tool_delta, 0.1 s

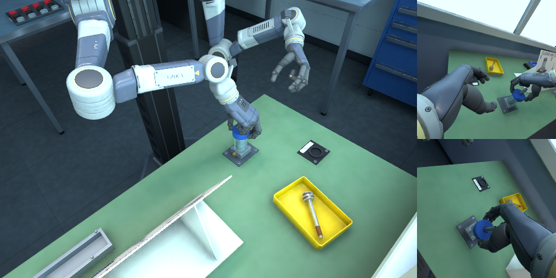R 57 640 626, -16 99 7, 91 17 -37, 47, tips 13 15 124, 24 77 125, 6 77 125, -10 43 56, -22 42 51. L 200 563 754, -62 57 -54, -66 0 75, 58, tips 15 -10 124, 24 -83 125, 7 -83 125, -10 -40 66, -21 -39 60. Base. Camera 751, -5 73 68, 100 7 0

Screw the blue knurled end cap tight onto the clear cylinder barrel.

R501500501500508554485t506535490i498483496m499484495r500500500l500500500 L500500500500500500499t500500500i500500500m500501501l500500500 B500500500
